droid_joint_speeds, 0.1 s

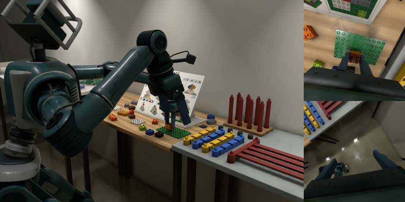R joints 105 93 -67 110 -83 108 -162, 348 -469 321, 34 0 -94, 0 -100 0, 110. L joints 89 9 -110 42 104 -76 51, 621 120 44, 1 0 -100, 33 -94 0, 30. Torso joints 292. Base. Camera -17 -1174 584, 37 89 -28, 92 -39 -1

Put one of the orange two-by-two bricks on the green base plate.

[0.00, -0.01, 0.00, 0.00, 0.00, 0.00, 0.01, 0.00, -0.03, 0.01, 0.00, -0.01, -0.01, 0.02, 0.00, 1.00, 0.000, 0.000, 0.000, 0.00]
